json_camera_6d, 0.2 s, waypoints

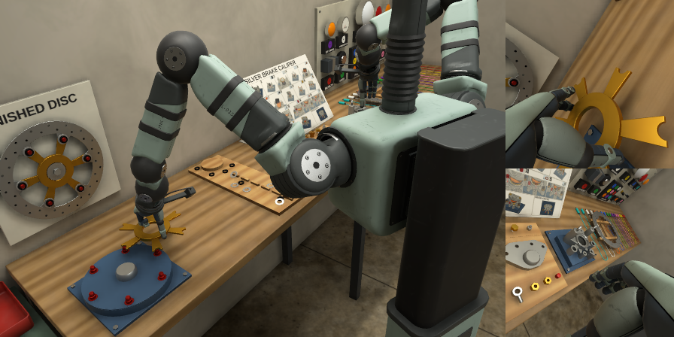R 367 -224 1253, 7 87 48, 39 -47 79, 81, tips 13 -10 103, 18 89 104, 3 90 105, -11 90 102. L -246 158 975, 10 89 45, 60 31 -74, 81, tips 20 -14 107, 22 -120 83, 0 -111 99, -8 -34 55. Base. Camera 1511, -8 -87 -49
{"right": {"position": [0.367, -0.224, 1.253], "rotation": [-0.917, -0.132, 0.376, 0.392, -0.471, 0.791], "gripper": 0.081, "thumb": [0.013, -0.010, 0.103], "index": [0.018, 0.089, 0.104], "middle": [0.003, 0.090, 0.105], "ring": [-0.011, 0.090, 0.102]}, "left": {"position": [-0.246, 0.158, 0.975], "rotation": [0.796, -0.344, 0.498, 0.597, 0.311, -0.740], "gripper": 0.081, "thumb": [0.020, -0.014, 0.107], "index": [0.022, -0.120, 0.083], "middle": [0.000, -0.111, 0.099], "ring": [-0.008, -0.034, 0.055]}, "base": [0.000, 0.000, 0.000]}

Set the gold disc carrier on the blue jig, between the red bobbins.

{"right": {"position": [0.367, -0.224, 1.253], "rotation": [-0.918, -0.127, 0.375, 0.389, -0.471, 0.792], "gripper": 0.081, "thumb": [0.013, -0.010, 0.103], "index": [0.018, 0.089, 0.104], "middle": [0.003, 0.090, 0.105], "ring": [-0.011, 0.090, 0.102]}, "left": {"position": [-0.268, 0.198, 0.905], "rotation": [0.768, -0.360, 0.529, 0.632, 0.296, -0.716], "gripper": 0.075, "thumb": [0.018, -0.030, 0.105], "index": [0.022, -0.120, 0.083], "middle": [0.002, -0.098, 0.106], "ring": [-0.008, -0.034, 0.054]}, "base": [0.000, 0.000, 0.000]}
